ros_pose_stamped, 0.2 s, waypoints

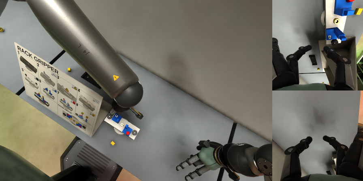R 403 -417 1003, -1 0 -100, -96 27 1, 30, tips 0 -25 145, 23 103 129, 0 23 147, -23 103 129. L 406 -34 977, 4 15 -99, -98 21 0, 33, tips 0 26 145, 23 -102 129, 0 -25 147, -23 -103 129. Base. Camera 274 -121 1582, 37 10 -93, 51 -85 11
right_pose: {position: {x: 0.4028, y: -0.4174, z: 1.0032}, orientation: {x: 0.604, y: -0.797, z: -0.002, w: 0.002}}
right_gripper: {position: 0.0299}
right_thumb: {thumb_x: 0.0000, thumb_y: -0.0247, thumb_z: 0.1446}
right_index: {index_x: 0.0230, index_y: 0.1030, index_z: 0.1289}
right_middle: {middle_x: 0.0000, middle_y: 0.0229, middle_z: 0.1467}
right_ring: {ring_x: -0.0230, ring_y: 0.1027, ring_z: 0.1291}
left_pose: {position: {x: 0.4061, y: -0.0341, z: 0.9771}, orientation: {x: -0.625, y: 0.777, z: 0.049, w: 0.062}}
left_gripper: {position: 0.0330}
left_thumb: {thumb_x: 0.0000, thumb_y: 0.0259, thumb_z: 0.1448}
left_index: {index_x: 0.0230, index_y: -0.1021, index_z: 0.1291}
left_middle: {middle_x: 0.0000, middle_y: -0.0249, middle_z: 0.1466}
left_ring: {ring_x: -0.0230, ring_y: -0.1030, ring_z: 0.1289}
base: {forward: 0.0000, left: 0.0000, turn_left: 0.000}

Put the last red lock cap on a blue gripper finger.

right_pose: {position: {x: 0.4024, y: -0.4185, z: 1.0027}, orientation: {x: 0.604, y: -0.797, z: -0.002, w: 0.002}}
right_gripper: {position: 0.0298}
right_thumb: {thumb_x: 0.0000, thumb_y: -0.0246, thumb_z: 0.1446}
right_index: {index_x: 0.0230, index_y: 0.1030, index_z: 0.1291}
right_middle: {middle_x: 0.0000, middle_y: 0.0233, middle_z: 0.1467}
right_ring: {ring_x: -0.0230, ring_y: 0.1027, ring_z: 0.1293}
left_pose: {position: {x: 0.4340, y: -0.0155, z: 0.9690}, orientation: {x: -0.635, y: 0.762, z: 0.080, w: 0.101}}
left_gripper: {position: 0.0544}
left_thumb: {thumb_x: 0.0000, thumb_y: 0.0379, thumb_z: 0.1448}
left_index: {index_x: 0.0230, index_y: -0.1024, index_z: 0.1288}
left_middle: {middle_x: 0.0000, middle_y: -0.0364, middle_z: 0.1466}
left_ring: {ring_x: -0.0230, ring_y: -0.1030, ring_z: 0.1286}
base: {forward: -0.0001, left: 0.0002, turn_left: 0.000}
